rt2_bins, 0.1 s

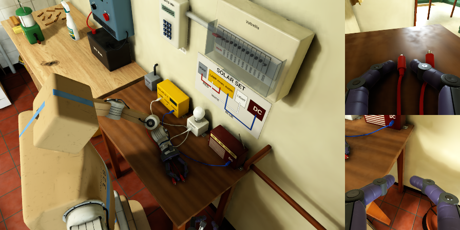R 419 -291 116, 69 50 -53, 57 -82 -2, 22, tips 0 -20 146, 0 19 146. L 427 -23 9, 8 -96 -27, -100 -9 0, 21, tips 0 19 146, 0 -19 147. Base. Camera 145 -583 1140, 26 61 -75, 92 -39 0

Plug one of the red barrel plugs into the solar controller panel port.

0 128 128 128 128 128 128 211 128 128 128 128 128 128 128 128 128 128 128 128 235 128 128 128 128 128 128 128 128 128
